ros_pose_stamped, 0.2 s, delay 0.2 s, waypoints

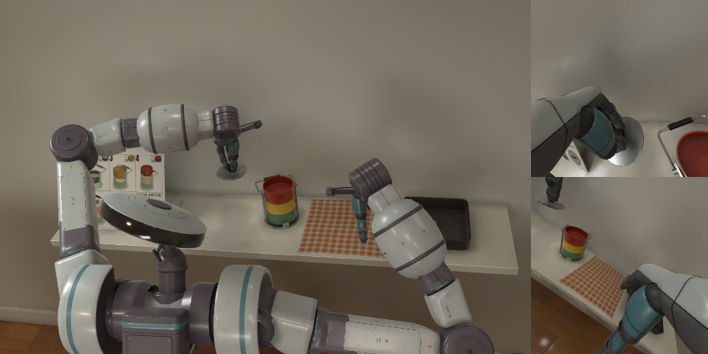R 471 -456 218, 0 0 -100, 100 0 0, 119, tips 21 -14 152, 30 130 154, 6 130 155. L 753 -17 220, 0 -1 -100, -86 -52 0, 14, tips 22 -42 153, 29 -75 154, 6 -77 155. Base. Camera -809 -496 1270, 80 19 -57, 15 -98 -12
right_pose: {position: {x: 0.4706, y: -0.4562, z: 0.2180}, orientation: {x: 0.707, y: 0.707, z: -0.001, w: 0.002}}
right_gripper: {position: 0.1190}
right_thumb: {thumb_x: 0.0213, thumb_y: -0.0136, thumb_z: 0.1519}
right_index: {index_x: 0.0300, index_y: 0.1296, index_z: 0.1536}
right_middle: {middle_x: 0.0057, middle_y: 0.1302, middle_z: 0.1545}
left_pose: {position: {x: 0.7534, y: -0.0174, z: 0.2201}, orientation: {x: 0.870, y: -0.492, z: 0.003, w: 0.003}}
left_gripper: {position: 0.0141}
left_thumb: {thumb_x: 0.0217, thumb_y: -0.0418, thumb_z: 0.1525}
left_index: {index_x: 0.0294, index_y: -0.0755, index_z: 0.1542}
left_middle: {middle_x: 0.0059, middle_y: -0.0771, middle_z: 0.1546}
base: {forward: 0.0000, left: 0.0000, turn_left: 0.000}

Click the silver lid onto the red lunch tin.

right_pose: {position: {x: 0.4708, y: -0.4563, z: 0.2176}, orientation: {x: 0.707, y: 0.707, z: 0.000, w: 0.001}}
left_pose: {position: {x: 0.7448, y: -0.0728, z: 0.2274}, orientation: {x: 0.875, y: -0.484, z: 0.002, w: 0.003}}
left_gripper: {position: 0.0002}
left_thumb: {thumb_x: 0.0227, thumb_y: -0.0566, thumb_z: 0.1476}
left_index: {index_x: 0.0292, index_y: -0.0661, index_z: 0.1513}
left_middle: {middle_x: 0.0062, middle_y: -0.0709, middle_z: 0.1521}
base: {forward: -0.0001, left: -0.0004, turn_left: 0.000}
